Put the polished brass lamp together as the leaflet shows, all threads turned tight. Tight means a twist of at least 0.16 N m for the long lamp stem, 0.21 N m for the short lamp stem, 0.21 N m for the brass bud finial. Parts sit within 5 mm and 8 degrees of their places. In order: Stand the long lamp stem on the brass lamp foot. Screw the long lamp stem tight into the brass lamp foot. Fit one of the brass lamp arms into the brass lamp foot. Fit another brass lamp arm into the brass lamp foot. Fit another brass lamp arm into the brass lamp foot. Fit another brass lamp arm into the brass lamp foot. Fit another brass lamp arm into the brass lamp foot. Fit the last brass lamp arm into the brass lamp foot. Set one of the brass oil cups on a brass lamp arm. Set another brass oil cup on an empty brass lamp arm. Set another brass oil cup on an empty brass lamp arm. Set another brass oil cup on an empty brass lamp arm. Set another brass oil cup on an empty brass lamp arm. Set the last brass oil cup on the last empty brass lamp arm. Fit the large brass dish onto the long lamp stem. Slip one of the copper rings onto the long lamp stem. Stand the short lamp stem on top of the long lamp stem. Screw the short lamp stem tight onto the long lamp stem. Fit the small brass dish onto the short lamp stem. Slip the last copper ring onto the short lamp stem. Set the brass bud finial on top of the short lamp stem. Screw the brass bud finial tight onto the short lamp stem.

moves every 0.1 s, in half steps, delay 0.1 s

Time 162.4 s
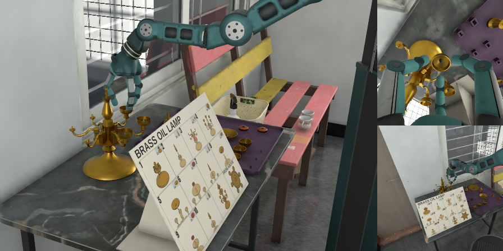C523 R458635602497600496599503490050t500467652i529517652m471517652e539571582

R588490485501466498500
R612506481501458498500
R631524479500454496500
R636534477500454496500
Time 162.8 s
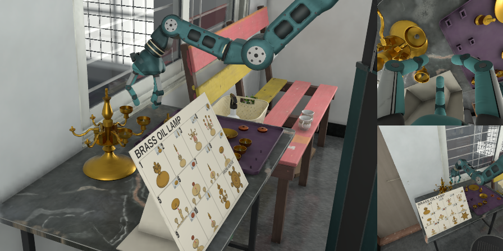C523 R478634599498600497599502517052t500466652i530517652m470517652e555587580

R636540477502454496500
R634544476502456496500
R634548476499460497500
R632552477499462497500
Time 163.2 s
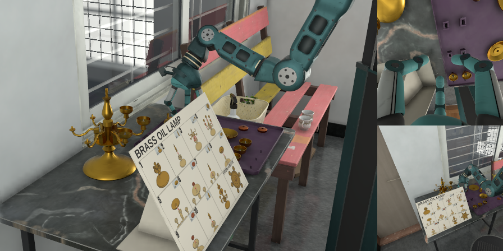C523 R508643594500600498588501548052t500466652i530517652m470517652e577600575

R628556475501466498500
R624562473502472501500
R610566476502478501500
R576566484501488498500
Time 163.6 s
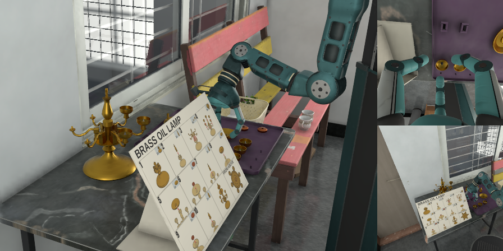C523 R535655588500600499575501567052t500466652i530517652m470517652e599606565

R539556492501494498500
R512532497
hold
hold
